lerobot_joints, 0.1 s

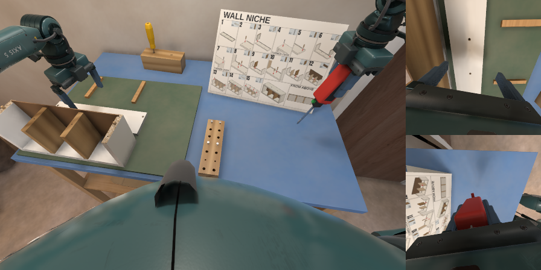R joints 79 68 -70 94 -93 99 -65, 461 -402 1008, 0 1 -100, -100 0 0, 42. L joints 81 35 -86 51 -96 84 77, 609 331 914, 2 1 -100, 88 -48 1, 110. Torso joints 413. Base. Head -6 54. Camera 102 -8 1331, 59 -6 -81, -10 -99 0
{"right_j1.pos": 78.7, "right_j2.pos": 68.1, "right_j3.pos": -70.3, "right_j4.pos": 93.7, "right_j5.pos": -93.2, "right_j6.pos": 99.0, "right_j7.pos": -65.2, "right_grip.pos": 38, "left_j1.pos": 81.5, "left_j2.pos": 35.2, "left_j3.pos": -85.9, "left_j4.pos": 51.1, "left_j5.pos": -95.7, "left_j6.pos": 84.2, "left_j7.pos": 77.1, "left_grip.pos": 100, "t1.pos": 412.8, "forward.pos": 0.0, "left.pos": 0.0, "turn_left.pos": 0.0, "pan.pos": -5.9, "tilt.pos": 54.0}

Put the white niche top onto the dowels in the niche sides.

{"right_j1.pos": 78.7, "right_j2.pos": 68.1, "right_j3.pos": -70.3, "right_j4.pos": 93.7, "right_j5.pos": -93.2, "right_j6.pos": 99.0, "right_j7.pos": -65.2, "right_grip.pos": 29, "left_j1.pos": 78.5, "left_j2.pos": 36.4, "left_j3.pos": -87.8, "left_j4.pos": 51.6, "left_j5.pos": -94.5, "left_j6.pos": 81.0, "left_j7.pos": 87.5, "left_grip.pos": 100, "t1.pos": 413.7, "forward.pos": 0.0, "left.pos": 0.1, "turn_left.pos": 0.0, "pan.pos": -5.8, "tilt.pos": 53.9}
